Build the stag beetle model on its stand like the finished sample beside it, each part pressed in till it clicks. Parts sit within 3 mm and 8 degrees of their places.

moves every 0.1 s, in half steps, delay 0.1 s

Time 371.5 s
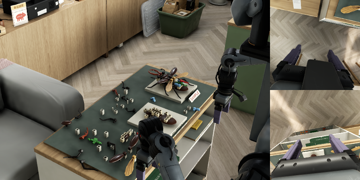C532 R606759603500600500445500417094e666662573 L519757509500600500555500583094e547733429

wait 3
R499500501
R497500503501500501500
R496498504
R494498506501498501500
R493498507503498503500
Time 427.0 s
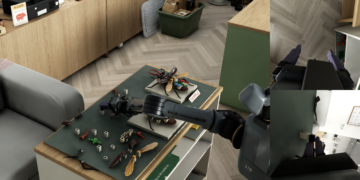C532 R462805690420530552460409490017e528737591 L550854482500600500446500584094e635829476

hold
R511494494
R531486480
R535468475e505472469
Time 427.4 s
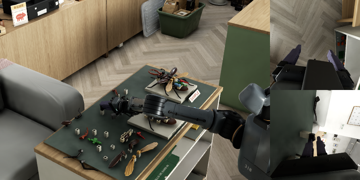C532 R466803688420530552460409490016e529735588 L550854482500600500446500584094e635829476

R521444484500498500500e508468469
R504440496498496490512e505482472
R494460497497494475500e501498476
R489484495494492460500e497510489
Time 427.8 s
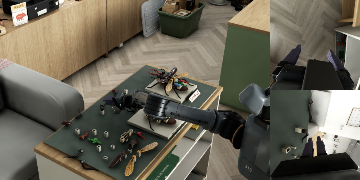C532 R468793686421537549452413490016e530731582 L550854482500600500446500584094e635829476

R489502492492490451500e497508506
R490510490489488445500
R493512490489488442500
R494512492491490444500
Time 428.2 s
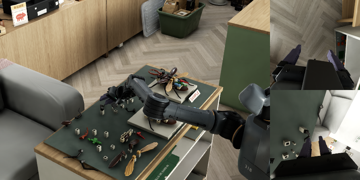C532 R466794684440569540422438490028e529732586 L550854482500600500446500584094e635829476

R496510490491490444500
R496510490491490446500
R498508493491490449500e520494594
R500508494492490453500e531492614
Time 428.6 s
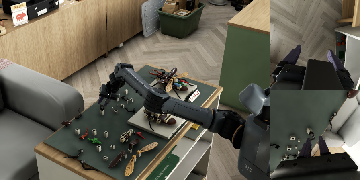C532 R465796682470590531405473486028e531732602 L550854482500600500446500584094e635829476

R497508494495492462500e537502611
R497508494495492470500e536522601
R496508496497494475500e532538584
R500502500498496482500e521536553
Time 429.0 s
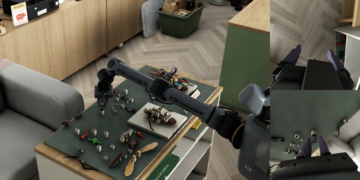C532 R464798681490596527402495481028e537734620 L550854482500600500446500584094e635829476

hold
hold
hold
R500504500
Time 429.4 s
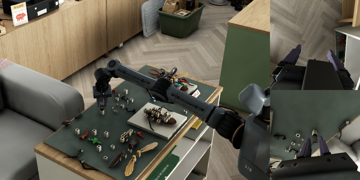C532 R464798681495596526402500480028e540739627 L550854482500600500446500584094e635829476

R499518504497502500500
R497532509496502499500
R499536510
R500532508
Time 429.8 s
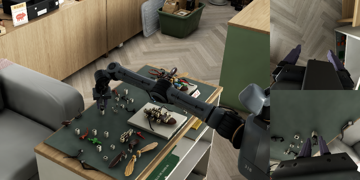C532 R464804682496597524402501481028e540742628 L550854482500600500446500584094e635829476

R499522504
R499514504
hold
R500502500
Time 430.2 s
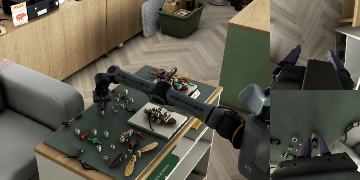C532 R464807683496597524402501481028e540744628 L550854482500600500446500584094e635829476

R500500500500500500472
R500500500
hold
hold
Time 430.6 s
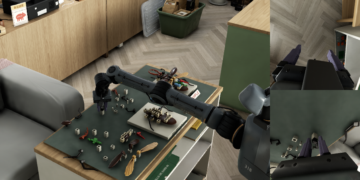C532 R464807683496597524402501481018e540744628 L550854482500600500446500584094e635829476

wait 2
R500500500
R500494500
R500484500
R500476500
